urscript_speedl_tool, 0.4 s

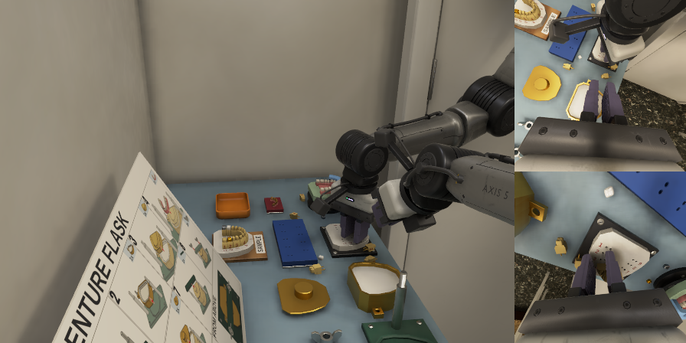R 192 461 767, 1 100 5, -72 -2 69, 19. L 211 354 645, -24 70 67, 94 1 33, 10. Base. Camera 501, 0 39 92, 100 1 0

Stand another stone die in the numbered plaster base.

speedl(in_tool([-0.051, 0.066, -0.091, 0.04, 0.04, 0.74]), a=5) # right
rq_move(205) # right
speedl(in_tool([-0.004, -0.053, 0.102, 0.09, -0.46, -0.90]), a=5) # left
rq_move(182) # left
set_base([0.000, 0.000, 0.000])
